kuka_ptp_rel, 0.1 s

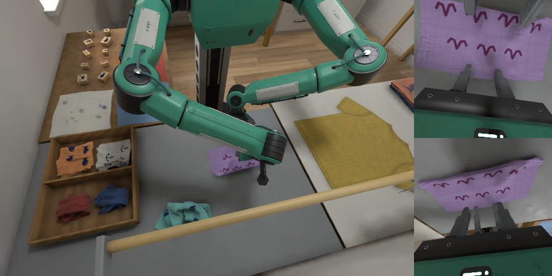R joints 85 18 -106 81 -70 84 -120, 542 -47 81, -42 -1 -91, 0 -100 1, 50. L joints 82 7 -118 110 -133 75 -62, 462 -47 16, 42 -1 -91, 0 -100 1, 44. Torso joints 651. Base. Camera 826 -283 719, -50 15 -85, 24 97 3

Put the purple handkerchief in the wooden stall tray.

L: PTP_REL {A1 -0.01, A2 -0.19, A3 0.15, A4 -0.24, A5 0.25, A6 0.32, A7 0.22}
L: GRIP(39.3)
